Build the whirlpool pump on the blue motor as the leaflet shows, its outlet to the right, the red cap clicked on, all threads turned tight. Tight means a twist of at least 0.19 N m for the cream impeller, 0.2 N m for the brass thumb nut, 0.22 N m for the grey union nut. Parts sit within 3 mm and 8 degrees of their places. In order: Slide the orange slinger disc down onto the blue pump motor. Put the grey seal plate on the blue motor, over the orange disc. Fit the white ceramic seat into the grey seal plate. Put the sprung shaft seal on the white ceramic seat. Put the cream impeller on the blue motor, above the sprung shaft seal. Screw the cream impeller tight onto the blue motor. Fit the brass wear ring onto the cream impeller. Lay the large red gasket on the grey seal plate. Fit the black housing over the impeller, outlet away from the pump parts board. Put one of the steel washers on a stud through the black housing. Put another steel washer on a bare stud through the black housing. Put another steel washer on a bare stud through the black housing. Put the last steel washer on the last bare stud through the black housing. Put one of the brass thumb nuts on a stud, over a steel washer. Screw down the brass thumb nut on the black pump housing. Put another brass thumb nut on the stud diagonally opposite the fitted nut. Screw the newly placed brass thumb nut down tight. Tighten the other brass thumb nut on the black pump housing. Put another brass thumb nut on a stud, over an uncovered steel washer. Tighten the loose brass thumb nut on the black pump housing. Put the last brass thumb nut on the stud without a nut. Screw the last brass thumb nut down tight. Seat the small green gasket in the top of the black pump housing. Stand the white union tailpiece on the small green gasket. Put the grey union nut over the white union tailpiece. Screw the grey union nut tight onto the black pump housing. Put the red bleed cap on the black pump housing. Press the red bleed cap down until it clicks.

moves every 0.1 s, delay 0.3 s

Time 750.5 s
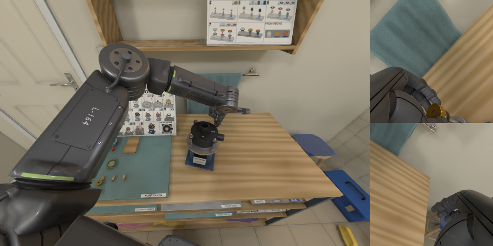C542 R619557290500600500531500595081t513490603i518589604m503590605r489590602l476588586e620531195 L538596362499600498483498401015t515475604i520447605m505447604r492466550l482467545e464526324 E518542

L498500501500575497500t499484495i499507498m500508497
L498499502500575497500l500499499
L498500502500577497500t500481494r499499499e527544505
L498500501499577497500t500480493i499508498
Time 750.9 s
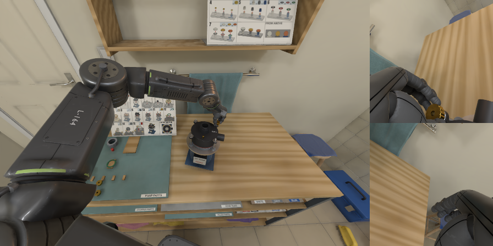C542 R619557290500600500531500595081t513490603i518589604m503590605r489590602l476588586e620531195 L538595361497600499417497444016t512475604i520448605m505446605r492466548l482466544e449535328 E518542

L499500500499562496500i498509497
L499499499498540497500t498481493r500499500
L500499499499520497500t498482494i498509497
hold
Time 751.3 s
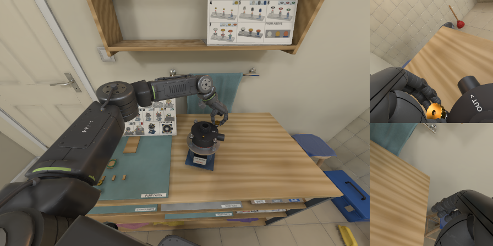C542 R619556290500600500531500595081t513490603i518589604m503590605r489590602l476588586e620531195 L538595362497600501402497519016t514475604i520447605m505445605r491465547l482465543e454549330 E518542

hold
hold
hold
L499500499
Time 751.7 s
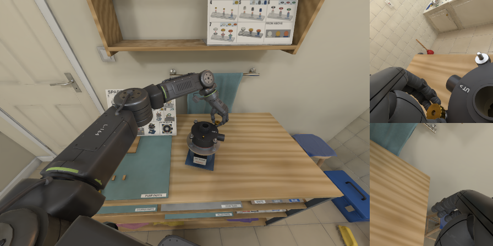C542 R619557290500600500531500595081t513490603i518589604m503590605r489590602l476588586e620531195 L538595362500600500414500551016t513475604i520447605m505445605r491464547l482465543e462552329 E518542

hold
hold
hold
hold
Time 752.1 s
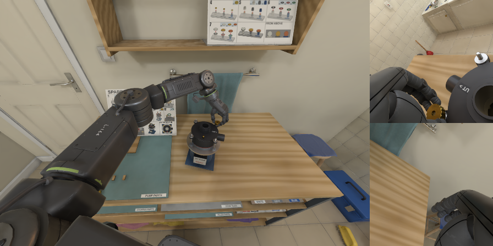C542 R619557290500600500531500595081t513490603i518589604m503590605r489590602l476588586e620531195 L538595362500600500415500552016t513475604i520447605m505446605r491464547l482465543e463552329 E518542

Lt499491497i499504499m500504499
Lt501500500i500500501m500501500
Lt500501500i500499500m500499500
Lt500501500i500498500m500498500
Lt500501500i500498500m500497500
Lt500502500i500497500m500497500
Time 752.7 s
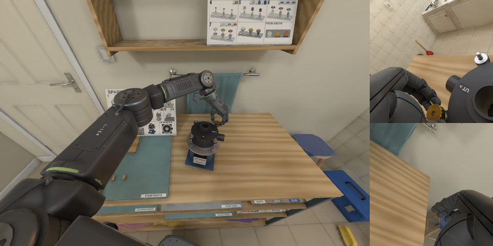C542 R619557290500600500531500595081t513490603i518589604m503590605r489590602l476588586e620532195 L538595361500600500415500552019t513477605i520447606m505445605r491464547l482465543e462552329 E518542

L499499499m500499500
hold
L499499499500493500500r500500501l500500501
L499499500500480501500r500500503l500500503
L498499501500462501500i500499500r500501503l500501503
L498499501500445500500l501502504e457478501
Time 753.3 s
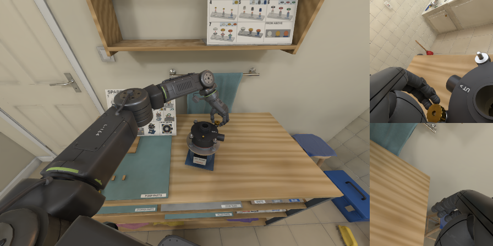C542 R619557290500600500531500595081t513490603i518589604m503590605r489590602l476588586e620531195 L538595361500600500415500552024t513479605i520443605m505442605r491464547l482465543e462552329 E518542

L498499499501435499500m500499500r500502503
L499499498501430498500r500502503l500500502
L499499497501429498500r500501503l500500501
L499498497500429497500r500501502l500500501
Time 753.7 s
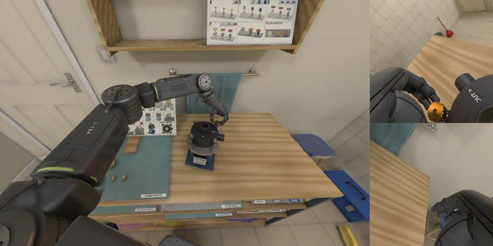C542 R619557290500600500531500595081t513490603i518589604m503590605r489590602l476588586e620531195 L538596362498600500401498515025t513480605i520442605m505443605r492465550l482466547e454550330 E518542

L499498498500428497500r500500502l500500501e526451486
L499498499501427498500l500500501
L499498501502425499500
L499498501503424500500r500500501e553494491
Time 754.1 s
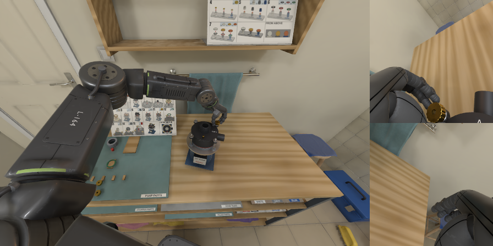C542 R619556290500600500531500595081t513490603i518589604m503590605r489590602l476588586e620531195 L538596362498600499418498443025t513480605i520442605m505442605r492467554l482467548e449535328 E518542

L499498501503423500500l501500501e560501489
L499498499502424501500e567502483
L499498498502432501500e565501479
L499498497501453501500t500499500l500501500
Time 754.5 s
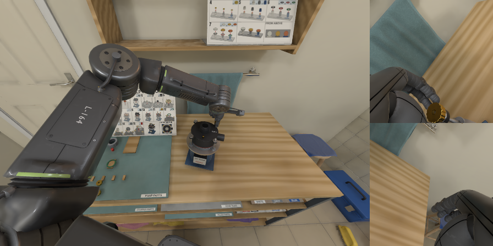C542 R619557290500600500531500595081t513490603i518589604m503590605r489590602l476588586e620531195 L538596362500600498482498402026t513480605i520442605m505442605r492467555l482467549e461526324 E518542

L500497497501474501500
L499498498
L498499499
hold
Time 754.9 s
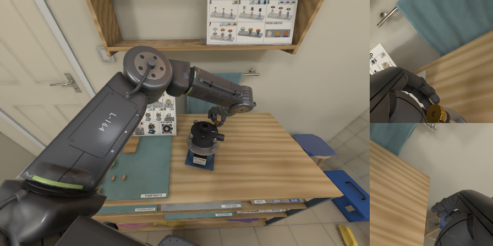C542 R619557290500600500531500595081t513490603i518589604m503590605r489590602l476588586e619531195 L538596362501600499546499411026t513480605i520442605m505442605r492467555l482467550e478526319 E518542

hold
Lt500495500i500504500m500504500
Li500505500m500505500
Lt500495500
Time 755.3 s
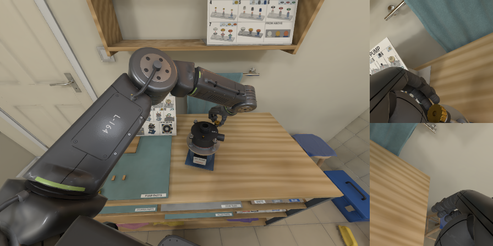C542 R619557290500600500531500595081t513490603i518589604m503590605r489590602l476588586e620531195 L538595362500600500551499414025t513480605i520442605m505442605r492467555l482468550e481526318 E518542

Lt500493498i499502499m500502499
Lt502480492i499508497m499508496r500499498l500499498
Lt503471487i498513495m499512494r500500497l501500498
L498499499500504500500t503471487m499513494
L498499500500515500500t504468484i497516494m500515493r500500498l501500498
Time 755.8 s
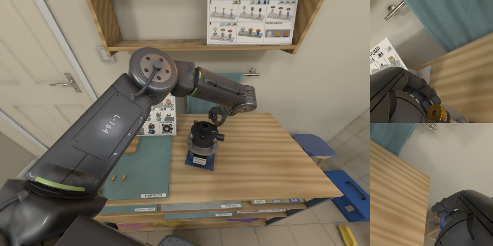C542 R619557290500600500531500595081t513490603i518589604m503590605r489590602l476588586e620531195 L538595362500600499551500414019t513477605i520445605m505445605r492467555l482468550e481526318 E518542

L497499500500530500500t504468484r500500498e478488504
L497499500500548500500t503469485i498515494m500514494r500500498l500500498e460492511
L498499500500562500500t503471487i498514495m500513495r500500498l500500498e442506520
L498499500500571499500t502473488i498513495m500511495r500500498
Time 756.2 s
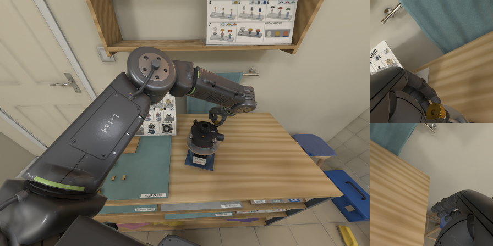C542 R619557290500600500531500595081t513490603i518589604m503590605r489590602l476588586e619531195 L538596362500600499544500410016t513474604i520446605m505446604r492467552l483467547e480526319 E518542

L498499500500576499500t501476490i498511496m500509496r500500498l500499498
L498499500500577499500t501478491i499510497r500499498
L498499500500577499500t500479492i499509497m500508497
L499499500501576498500t500480492l500499499
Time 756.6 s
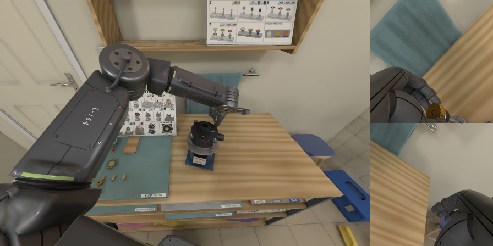C542 R619557290500600500531500595081t513490603i518589604m503590605r489590602l476588586e620532195 L538596362499600499483498401016t514475604i520446605m505446604r492467550l482467545e466526323 E518542

L499499501501575498500t500480492i498510497r500499499
L499499501501575497500t501478491i498511496m501510496
L499499501500576497500t501476490i498512496m501511495l500499499
L499499500499577497500t501475489r499499499e538538503
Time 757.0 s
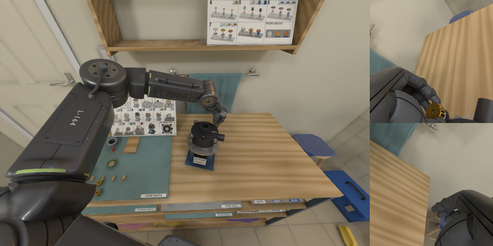C542 R619557290500600500531500595081t513490603i518589604m503590605r489590602l476588586e620532195 L538596361497600498417497444016t513474604i520446605m504445604r492466548l482466544e450533327 E518542

L499499499498572497500i498513496
L499499499499552497500
L499498498499530497500
hold
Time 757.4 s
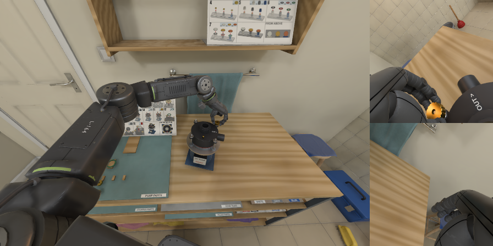C542 R619557290500600500531500595081t513490603i518589604m503590605r489590602l476588586e620532195 L538596362497600501402497519016t513474604i521446605m505445604r492465547l482465543e452548330 E518542

hold
Lt501476491i497512496m499511496r500499500
hold
Lt501484495i498508498m500507498
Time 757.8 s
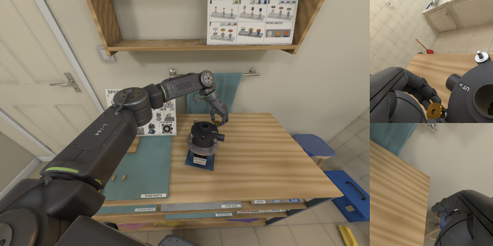C542 R619557290500600500531500595081t513490603i518589604m503590605r489590602l476588586e620532195 L538596362500600500414500551016t513474604i521446605m506445604r491465547l482465542e462552329 E518542

L500499499t500496499i500502500m501502500r500501500
Lt500500499i501499500m501499500r500501500
Lt500501500i501499500m500498500
Lt500501499i500498499m500498499
Li500498500m500498500
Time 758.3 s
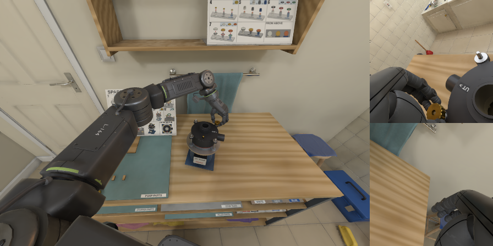C542 R619557290500600500531500595081t513490603i518589604m503590605r489590602l476588586e620532195 L538596362500600500415500552018t512476604i521446605m505445605r491464547l482465542e462552329 E518542

Li500498500m500499500
Lm500501500
L498499499500496500500
L498499499500484500500
L498499500500468500500
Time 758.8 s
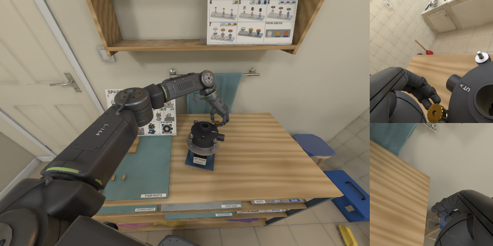C542 R619557290500600500531500595081t513490603i518589604m503590605r489590602l476588586e620532195 L538596362500600500415500552023t513478604i521443605m505442605r491465547l482465542e463552329 E518542

L498499500501450500500e458481502
L498499499500438500500
L498499498500431499500e471451494
L499499497500429498500
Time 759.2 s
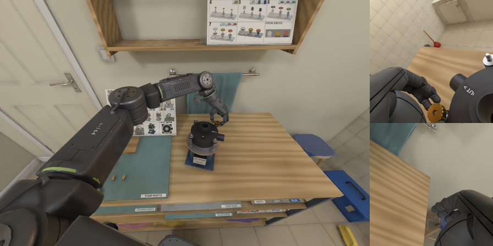C542 R619557290500600500531500595081t513490603i518589604m503590605r489590602l476588586e620532195 L538596362499600500406499535022t512478604i521443605m505444604r491465547l482465542e458551329 E518542

L499499497501429497500
L499499498501428497500
L499498499501427498500
L499498501502426499500e543480489
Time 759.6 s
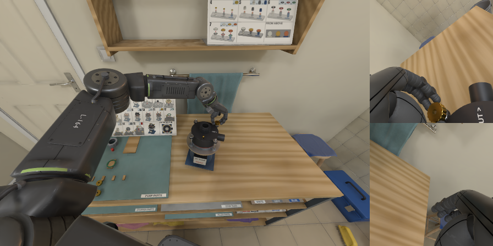C542 R619556290500600500531500595081t513490603i518589604m503590605r489590602l476588586e620532195 L538596362497600500406497465022t512478604i521443605m505444604r491465547l482465542e449539329 E518542

L499498501502424500500e546500494
L498498501503424500500e554506493
L498498500502423500500e563504486
L499498499502427501500t501499500e567503480
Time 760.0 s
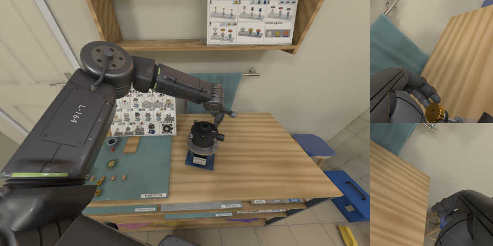C542 R619557290500600500531500595081t513490603i518589604m503590605r489590602l476588586e620532195 L538596361499600498457498410022t512478603i521443605m505443605r491465547l482465542e457524324 E518542

L500498498502446501500
L500498497501468501500
Lt501497500
L498499499
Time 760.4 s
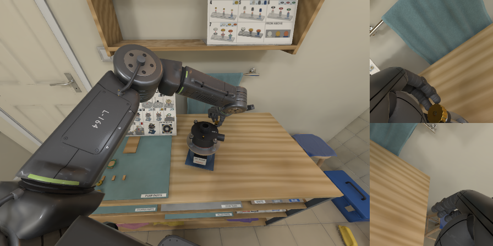C542 R619557290500600500531500595081t513490603i518589604m503590605r489590602l476588586e620532195 L538596362501600499533498406024t512479604i521443605m505444604r491465547l482465542e474525321 E518542

Lt501498500
hold
Lt501497500
Lt501500500i499502500m500501500r500501508l501503508
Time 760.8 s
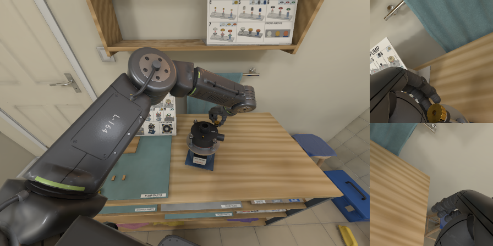C542 R619557290500600500531500595081t513490603i518589604m503590605r489590602l476588586e620532195 L538596362500600500551499414023t513479604i521443605m505444604r491465547l482465542e481526318 E518542

Lt500497500
Lt501485496i498507498m500506498r500501505l500502505
Lt503472489i498513496m499512495r500500499l500499499
L498499499500502500500t505464482i497517494m499516493l501500498
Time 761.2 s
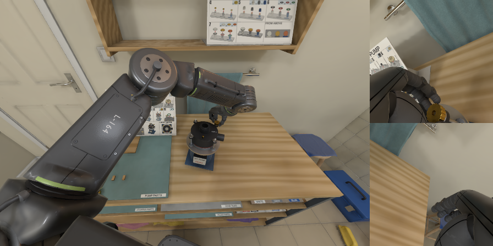C542 R619557290500600500531500595081t513490603i518589604m503590605r489590602l476588586e620532195 L538596362500600500551499414022t513478604i521444605m505444604r492466551l482467546e481526318 E518542

L498499500500511500500r500500498l501499498e494494500
L498499500500524500500t506465482i497518493m500516493r500500498l501500498
L498499500500543500500r500500498
L498500500500559500500t505467483r500500498l500500498e446503519
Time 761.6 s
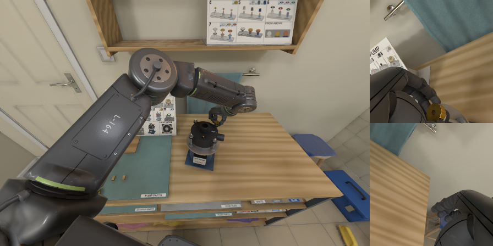C542 R619557290500600500531500595081t513490603i518589604m503590605r489590602l476588586e620532195 L538596362500600499550499413016t512475604i520446605m505447604r492466552l482467547e481526319 E518542

L499500500500570500500t504469485i499516494m498513494r500500498l500500498e434514523
L499500500500575499500t503472488i499514495m498511495r500500498
L499500500500577499500t502475490i499512496m499510496r500499498l500499498
L499500499500577499500t501477491i498511497m500508497
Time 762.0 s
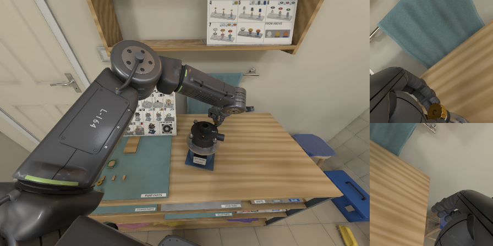C542 R619557290500600500531500595081t513490603i518589604m503590605r489590602l476588586e620532196 L538596362499600499508499400016t513475604i519446605m507447604r492466550l482467545e473524321 E518542

L499500499501576499500t501478492i499510497
L499499500501575498500t501480493m500508497r500499499l500499499
L499499500500575498500
L499500500500576498500
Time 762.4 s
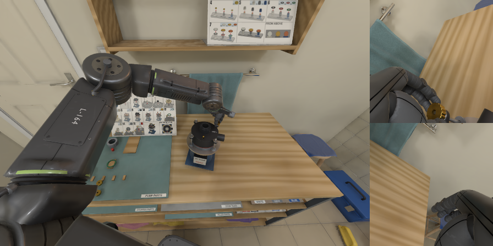C542 R619557290500600500531500595081t513490603i518589604m503590605r489590602l476588586e620532195 L538596361498600498434497425016t513475604i520446605m505447604r492465548l482466543e454530326 E518542

L498500500499577497500t502478492r500499499e532544505
L499500499498576497500
L499499498498558496500
L499500497498536497500
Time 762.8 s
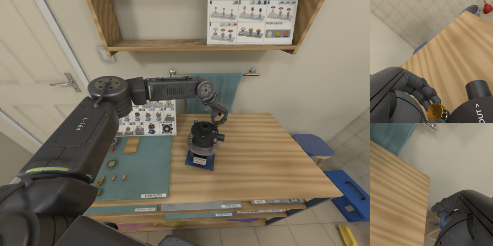C542 R619557290500600500531500595081t513490603i518589604m503590605r489590602l476588586e620532195 L538596362496600501400496493017t513475604i521446605m506447604r492464547l482465543e449544329 E518542

hold
hold
hold
hold
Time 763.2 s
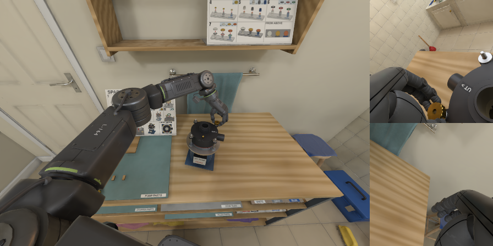C542 R619557290500600500531500595081t513490603i518589604m503590605r489590602l476588586e620532195 L538596362499600500413499549017t513475604i521446605m506446604r492464547l482465542e461552329 E518542

Lt501483494i498509497m499508497
Lt501493498i499503499m500503499
Lt500501500i500499500m500499500
Li501498500
Lt500501500i501498500m500498500
Lt500501500i500497500m500497500
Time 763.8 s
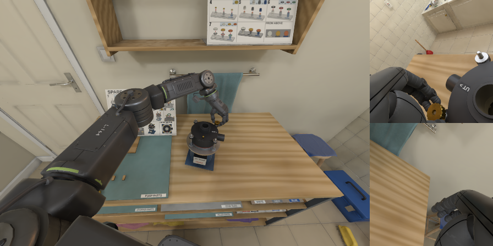C542 R619557290500600500531500595081t513490603i518589604m503590605r489590602l476588586e620532195 L538596362500600500414500552019t512477604i520445605m505446605r492464547l482465542e463552329 E518542

Li500498500
Li500499500
L499499500m501500500
Lm500501500
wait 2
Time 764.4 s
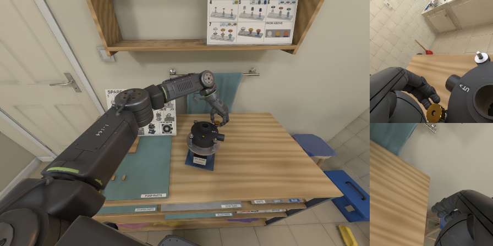C542 R619557290500600500531500595081t513490603i518589604m503590605r489590602l476588586e620532195 L538596361499600500415500552024t512479604i521442605m505442605r492464547l482465542e463552329 E518542

Lt500502500i500498500m500498500
L498500499t500504500i499496500m500496500r500501503l500501503
Lm500496500
Lt501503500r500502506l500502505
Lr500501503l500501502
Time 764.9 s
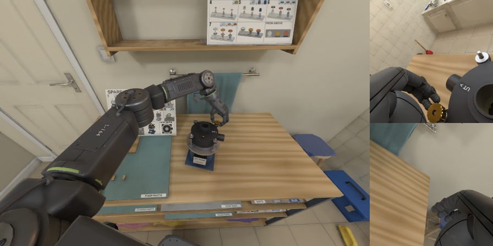C542 R619557290500600500531500595081t513490603i518589604m503590605r489590602l476588586e620532195 L538596362499600500415500552025t512479604i521442605m505443605r492464547l482465542e463552329 E518542

Lm500499500
Lr500500502l500500501
hold
L499498499
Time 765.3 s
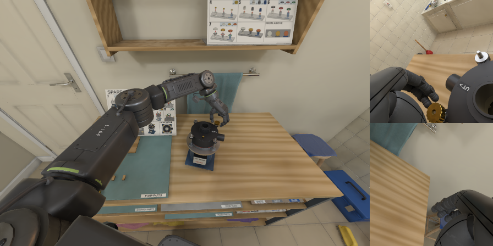C542 R619557290500600500531500595081t513490603i518589604m503590605r489590602l476588586e620532195 L538596362499600500415500552032t513483604i520438605m505439605r492466553l482467547e463552329 E518542

L499491499r500500502l501500503
L499483499e503490499
L499475499e503482498
L498471499e503478498
L498476499e504481498
hold
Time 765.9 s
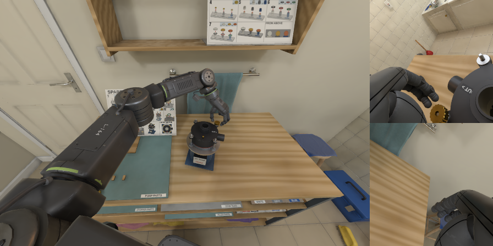C542 R619557290500600500531500595081t513490603i518589604m503590605r489590602l476588586e620532195 L538593362499600500415500552032t513483604i520438605m505439605r492466555l482467550e463552329 E518542

hold
hold
hold
hold
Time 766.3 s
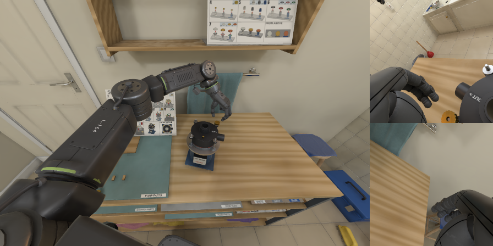C542 R619557290500600500531500595081t513490603i518589604m503590605r489590602l476588586e620532195 L538587362499600500415500552032t513483604i520438605m505439605r492466555l482467550e463545329 E518542

L486498503501495500500t500501500i500498500m500498500
L473497508501490500500
L456497514501484500500
L443499517500479499500t500501500
L435500518500476499500e433496497
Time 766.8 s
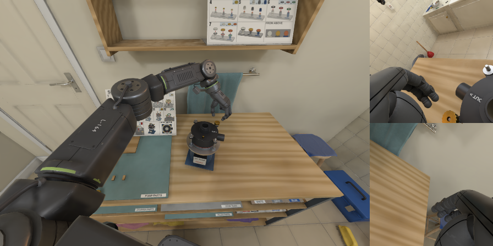C542 R619556290500600500531500595081t513490603i518589604m503590605r489590602l476588586e620532195 L537586362499600500414499551032t513483604i520438605m505438605r492466555l482467550e463545329 E518542

L431502516500475500500e432495492
L429502514500475500500e433494487
L428503511500474500500
L426504508500474500500
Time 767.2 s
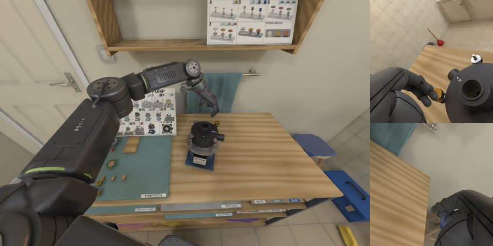C542 R619556290500600500531500595081t513490603i518589604m503590605r489590602l476588586e620532195 L523586367500600501406499534035t513484604i520437605m505437605r492466555l482467550e445544329 E518542

L424505505499475500500
L424507502499476500500
L424508498500477500500e442505466
L424509494500478500500e445506463
